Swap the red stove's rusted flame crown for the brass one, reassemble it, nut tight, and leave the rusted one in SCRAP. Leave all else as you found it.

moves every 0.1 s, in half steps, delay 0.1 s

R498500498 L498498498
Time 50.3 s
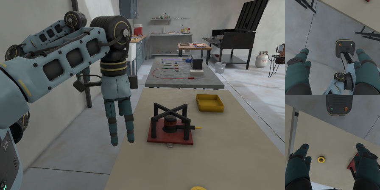C521 R484555353500600500474500596112t519434631i519566631m481566631r481434631e436529300 L435548447500600500526500403112t519566631i519434631m481434631r481566631e368529451

R498496498 L498496498
R498488498e502490502 L498488498e502488500
R497474496e502476500 L497474496e502474500
R497460496e502460500 L497460496e502460500
R497448496e501452504 L497448496e504452497
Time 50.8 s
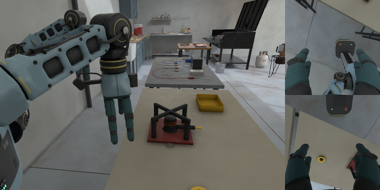C521 R484554353500600500474500597112t519434631i519566631m481566631r481434631e436527301 L435546447500600500526500403112t519566631i519434631m481434631r481566631e368528451

R500436498e502450510 L498436498e507446495
R500436498e501450508 L500436498e507444495
R500442498e503450506 L500440498e506446497
R498448498e502450502 L500446498e502448500
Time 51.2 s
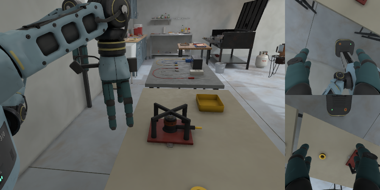C521 R484544353500600500474500597112t519434631i519566631m481566631r481434631e436519301 L435536447500600500526500403112t519566631i519434631m481434631r481566631e369519451

R498448498e502450502 L498446498e502448500
R498450498e502448500 L498450498e500448502
R498448498e502448500 L498448498e500448502
R498448498e500448500 L498448498e500448502
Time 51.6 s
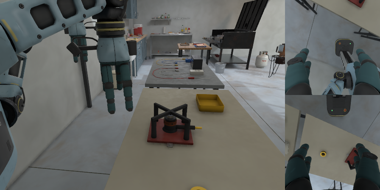C521 R484534353500600500474500597112t519434631i519566631m481566631r481434631e436510302 L435527447500600500526500403112t519566631i519434631m481434631r481566631e369510451

R498446498e500448502 L497446496e502448500
R497448496e500448502 L497448496e502448500
R497446496e500450502 L497446496e502448498
R497448496e502450502 L498448498e502448500
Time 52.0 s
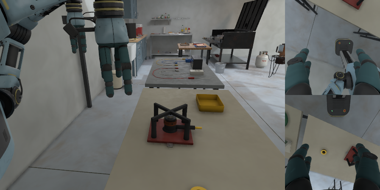C521 R484525353500600500474500597112t519434631i519566631m481566631r481434631e436500301 L435518447500600500526500403112t519566631i519434631m481434631r481566631e369500451

R498448498e502450500 L498448498e502448500
R498448498e502448502 L498448498e502448500
R498448498e502448502 L498446498e502448500
R498452498e502448498 L497452496e500450502
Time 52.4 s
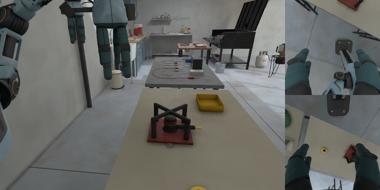C521 R484516353500600500474500597112t519434631i519566631m481566631r481434631e436492301 L435509447500600500526500403112t519566631i519434631m481434631r481566631e369491451

R497462496e501450494 L497462496e497454507
R497476496e501466494 L497476496e499470504
hold
L500496498
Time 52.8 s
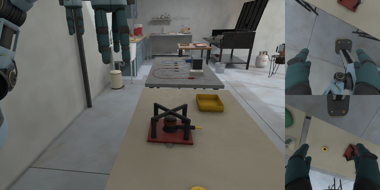C521 R484509353500600500474500596112t519434631i519566631m481566631r481434631e436483300 L435502447500600500526500403112t519566631i519434631m481434631r481566631e368483451

R500498498 L500498498
hold
hold
hold
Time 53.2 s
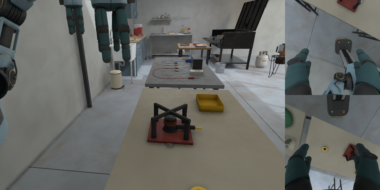C521 R484509353500600500474500597112t519434631i519566631m481566631r481434631e436483300 L435502447500600500526500403112t519566631i519434631m481434631r481566631e368483451

B501501499
B506506496
B513512492
B520518487
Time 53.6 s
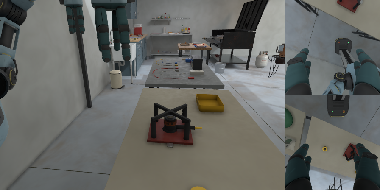C521 R484509353500600500475500597112t519434631i519566631m481566631r481434631e436483301 L436501447500600500525500403112t519566631i519434631m481434631r481566631e369483452

B525524482
B531530478
B537535475
B542539472
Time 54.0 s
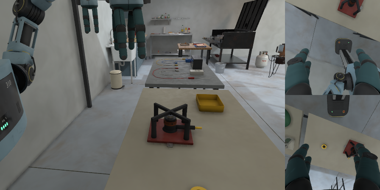C521 R493509360500600500480500598112t519434631i519566631m481566631r481434631e441483310 L451502457500600500520500402112t519566631i519434631m481434631r481566631e382483464

B546542469
B549545467
B552547466
B553548465
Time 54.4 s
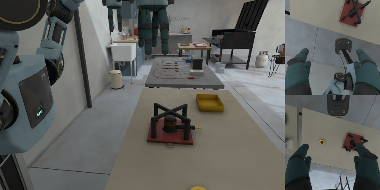C521 R508509371500600500489500599112t519434631i519566631m481566631r481434631e451483325 L475502471500600500511500401112t519566631i519434631m481434631r481566631e406483484

B553548464
B553548464
B552547465
B550545467
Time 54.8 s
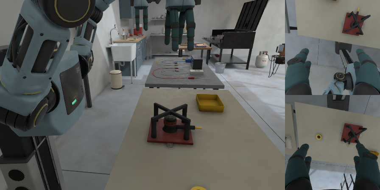C521 R527509382500600500499500600112t519434631i519566631m481566631r481434631e465483341 L504502485500600500500500400112t519566631i519434631m481434631r481566631e436483504

B546543469
B542539471
B537535474
B533530478
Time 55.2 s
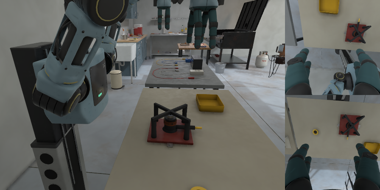C521 R543509389500600500508500600112t519434631i519566631m481566631r481434631e478483354 L530502493500600500491500400112t519566631i519434631m481434631r481566631e465483519

B527525482
B520519486
B513513491
B507507495
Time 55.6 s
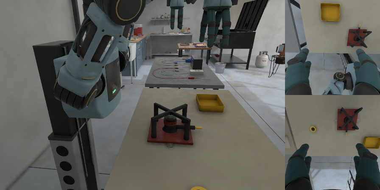C521 R553509392500600500513500599112t519434631i519566631m481566631r481434631e486483361 L544502497500600500486500401112t519566631i519434631m481434631r481566631e482483527

hold
hold
hold
hold
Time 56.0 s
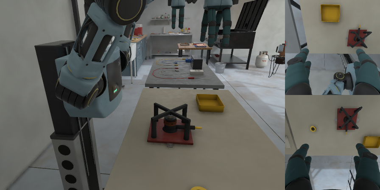C521 R552509392500600500514500599112t519434631i519566631m481566631r481434631e488483362 L545501497500600500486500401112t519566631i519434631m481434631r481566631e485483528

hold
hold
hold
hold
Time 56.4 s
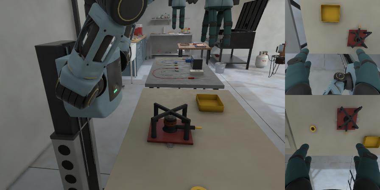C521 R553509392500600500514500599112t519434631i519566631m481566631r481434631e488483363 L546502497500600500486500401112t519566631i519434631m481434631r481566631e485483528

hold
hold
hold
hold
L497498505500498498500
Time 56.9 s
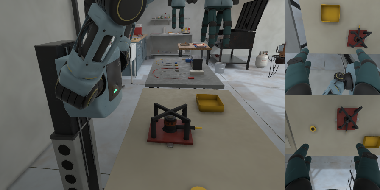C521 R553509392500600500514500599112t519434631i519566631m481566631r481434631e488483363 L545502497500600500486500401112t519566631i519434631m481434631r481566631e485483528

L496498515497496496500
L495500531497492492500e481506519
L494504548494486489500e468512529
L492508566490482485500e456518540
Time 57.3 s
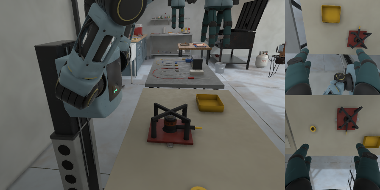C521 R553509392500600500514500599112t519434631i519566631m481566631r481434631e488483363 L545502499502600499488499401112t519566631i519434631m481434631r481566631e484484530

L490514579485480482500e447528549
L490524589483478481500e441540558
L491536593480478479500e439554564
L494550588476480478500e440568568
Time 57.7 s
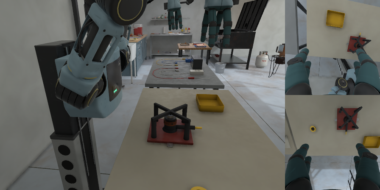C521 R553509392500600500514500599112t519434631i519566631m481566631r481434631e488483363 L545504512512599491499491400112t519566631i519434631m481434631r481566631e475488538

L500566577472484476500e446582569
L507580556468490477500e456596568
L517590528466498479500e472608563
L525596494468508479500e493614556
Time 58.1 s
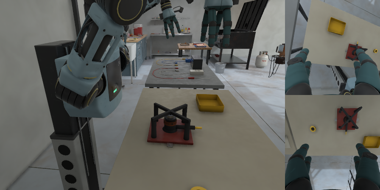C521 R553509392500600500514500599112t519434631i519566631m481566631r481434631e488483363 L545515526528593477507474404112t519566631i519434631m481434631r481566631e465502550

L532598458472522480500e514614546
L531602430481540483500e536612537
L524604409492560485500e559602525
L514604396506578485500e576592516
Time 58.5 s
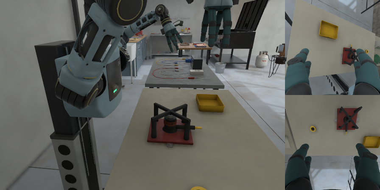C521 R553509392500600500514500599112t519434631i519566631m481566631r481434631e488483363 L551532522534584457493457410112t519566631i519434631m481434631r481566631e466522559

L503600390518592485500e588568504
L492592388528600483500e594548493
L484582391534602482500e594528483
Re502496498 L478570402538602482500e592510477
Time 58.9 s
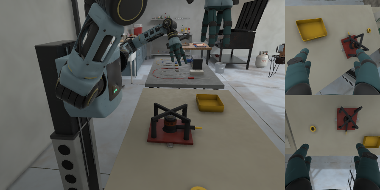C521 R553509392500600500514500599112t519434631i519566631m481566631r481434631e488483363 L552550503518585450445466423112t519566631i519434631m481434631r481566631e480535560

Re502498498 L474558415540598481500e585490472
L473548433542592483500e572474470
L474542452542582485500e562464470
L479534469541572487500e550460472
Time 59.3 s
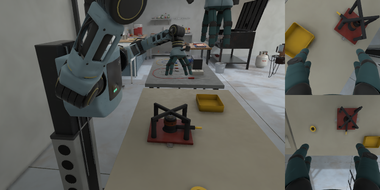C521 R553509392500600500514500599112t519434631i519566631m481566631r481434631e488482362 L548561488502594466408489464112t519566631i519434631m481434631r481566631e495535556

L481526483537562490500e540460473
L485520492533552493500e531460477
L488514498528542496500e523466480
L492510501522530496500e516474485
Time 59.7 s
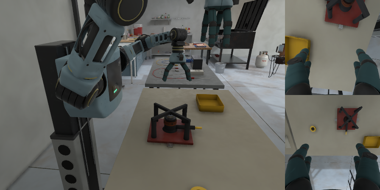C521 R553509392500600500514500599112t519434631i519566631m481566631r481434631e488483362 L545567485499599489400499502112t519566631i519434631m481434631r481566631e502528552

L494506501514520498500e510482488
L496502501
hold
hold
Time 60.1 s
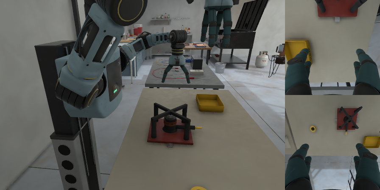C521 R553509392500600500514500599112t519434631i519566631m481566631r481434631e488483363 L544569485500600499401500516112t519566631i519434631m481434631r481566631e504525550

hold
hold
hold
L495498497
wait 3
R489518510500490500500t500502500i500498500m500498500r500502500 Lt500498500i500503500m500502500r500497500
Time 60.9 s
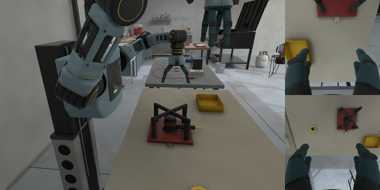C521 R553509392500600500514500599112t519434631i519566631m481566631r481434631e488483363 L544569485500600499401500516112t519566631i519434631m481434631r481566631e504525550

R483540521500478500500t500512500i500488500m500488500r500512500e501506471 Lt500488500i500512500m500512500r500488500
R472568539500470500500e505516455 Lt500488500i500512500m500512500r500488500
R466586550502468500500t500511500i500489500m500489500r500511500 Lt500489500i500511500m500511500r500489500
R459600559502468500500t500511499i500490499m500490499r500510499 Lt500489500i500511500m500511500r500489500
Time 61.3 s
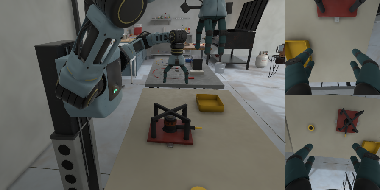C521 R550517397500600499502501600094t519445631i519555632m481555632r481445632e488484359 L544569485500600499401500516094t519555631i519445631m481444631r481555631e504524550

R457606562502468500500t500511500i500489500m500489500r500511500 Lt500489500i500511500m500511500r500489500
R456610566500468500500t500511500i500489500m500489500r500511500e525526478 Lt500489500i500511500m500511500r500489500
R456610566500468500500t500512500i500488500m500488500r500512500e528526487 Lt500489500i500511500m500511500r500489500
R458610566502468500500t500512500i500489500m500489500r500511500e530524499 Lt500489500i500511500m500511500r500489500
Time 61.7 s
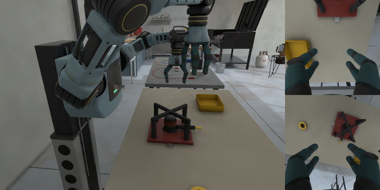C521 R543535408500600499483501598068t519459631i519543631m481543631r481457631e490487353 L544568485500600499401500516068t519541631i519457631m481457631r481543631e504524550

R458610564502468502500t500512500i500489500m500489500r500511500e530520511 Lt500489500i500511500m500511500r500489500
R458610564502468502500t500512500i500488500m500488500r500512500e534520521 Lt500488500i500512500m500512500r500488500
R456608564502466502500t500511500i500488500m500488500r500512500e537520528 Lt500488500i500512500m500512500r500488500
R458606564502466500500t500506500i500488500m500488500r500512500e538520534 Lt500494500i500512500m500512500r500488500
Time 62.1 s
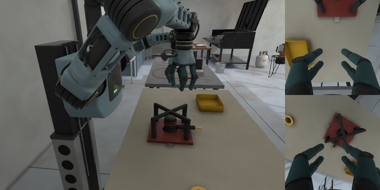C521 R537555419500600499464501593040t519474631i519530632m481530632r481470632e495490354 L544569485500600499401500516041t519527632i519470632m481470632r481530632e504524550

R461600559502468500500t500504500i500494500m500494500r500506500e537522539 Lt500495499i500506499m500506499r500494499
R469582548502468500500t500504499i500495499m500495499r500505499e532522535
R477558532502470500500t500511497i500486495m500486495r500514495 Lt500493498i500508497m500508497r500492497
R484532517502478500500t500501500i500498500m500498500r500502500 Lt500500501i500501500m500501500r500499500
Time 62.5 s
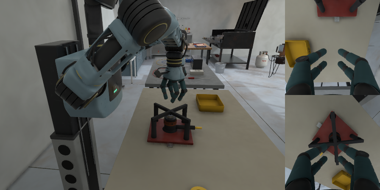C521 R531571429500600500446500584024t519481631i519521631m481521631r481479631e501494361 L544569485500600499401500516026t519520631i519478631m481478631r481522631e504524550

Rt500497501 Lt500495499i500509498m500509498r500491498
Rr500495502 Lt500502501i500498501m500499501r500502501
R498500498500500500500 Li500498501r500502501
hold
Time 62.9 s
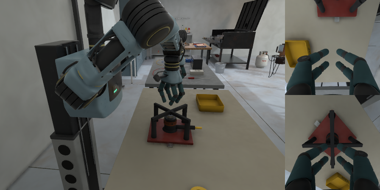C521 R529574431500600500440500580022t519481631i519519631m481519631r481481631e503495362 L544569485500600499401500516019t519518631i519483630m481483630r481517630e504524550

Ri500501500m500501500
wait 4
R497498496
hold
R495498497
hold
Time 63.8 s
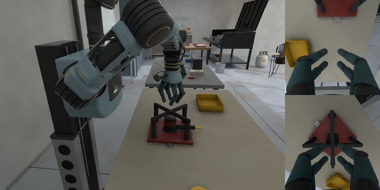C521 R530574430500600500441500580024t519480631i519520631m481520631r481480631e503495362 L544569485500600499401500516023t519520631i519480631m481480631r481520631e504524550

hold
hold
R500518498
R500538498500498500500
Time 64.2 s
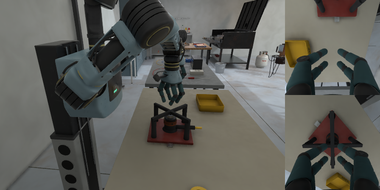C521 R529574430500600500441500580024t519480631i519520631m481520631r481480631e503495362 L544569485500600499401500516023t519520631i519480631m481480631r481520631e504524550

R498556498
R498562498e519518515
R498554498
R498540498
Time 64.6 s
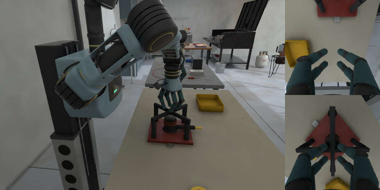C521 R530583430500600500440500580024t519480631i519520631m481520631r481480631e505498363 L544569485500600499401500516023t519520631i519480631m481480631r481520631e504524550

R496522499
hold
hold
hold
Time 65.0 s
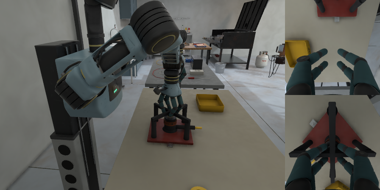C521 R529587430500600500440500580024t519480631i519520631m481520631r481480631e507499365 L544569485500600499401500516023t519520631i519480631m481480631r481520631e504524550

Rt500505500i500495500m500495500r500505500 L498498498502498500500
R500498500
Rt500505500i500495500m500495500r500505500
Rt500505500i500495500m500495500r500505500
R498500498t500505500i500495500m500495500r500505500
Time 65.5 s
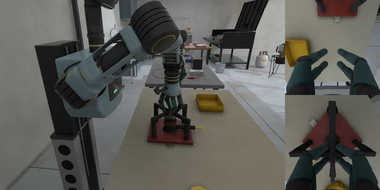C521 R530587431500600500440500580013t519486631i519515631m481515631r481485631e507500365 L544568485500600500401500516023t519520631i519480631m481480631r481520631e504524549

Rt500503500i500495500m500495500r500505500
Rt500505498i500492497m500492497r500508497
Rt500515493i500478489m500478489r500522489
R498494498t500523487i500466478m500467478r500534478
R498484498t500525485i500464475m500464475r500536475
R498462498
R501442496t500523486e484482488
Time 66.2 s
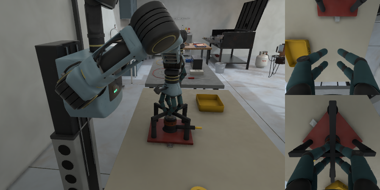C521 R530586431500600500440500580006t519489630i519512631m481511631r481489631e507500365 L544569485500600500401500516023t519520631i519480631m481480631r481520631e504524549

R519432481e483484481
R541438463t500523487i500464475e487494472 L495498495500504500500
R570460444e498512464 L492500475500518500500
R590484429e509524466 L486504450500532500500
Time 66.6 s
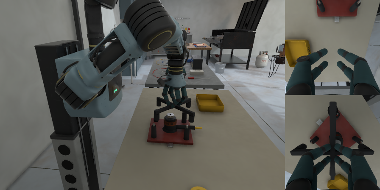C521 R534576427500600500440500580006t519490630i519512631m481511631r481489631e504497361 L544568485500600500401500517023t519520631i519480631m481480631r481520631e504524549

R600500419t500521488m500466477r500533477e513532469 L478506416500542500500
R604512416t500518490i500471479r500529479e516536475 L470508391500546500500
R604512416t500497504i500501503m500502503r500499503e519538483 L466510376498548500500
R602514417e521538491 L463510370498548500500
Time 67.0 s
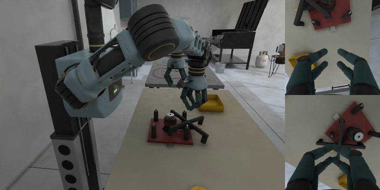C521 R552576414499600501440499580000t519495628i519505628m481505628r481495628e506502355 L540570471500600501408499540023t519520631i519480631m481480631r481520631e511520543

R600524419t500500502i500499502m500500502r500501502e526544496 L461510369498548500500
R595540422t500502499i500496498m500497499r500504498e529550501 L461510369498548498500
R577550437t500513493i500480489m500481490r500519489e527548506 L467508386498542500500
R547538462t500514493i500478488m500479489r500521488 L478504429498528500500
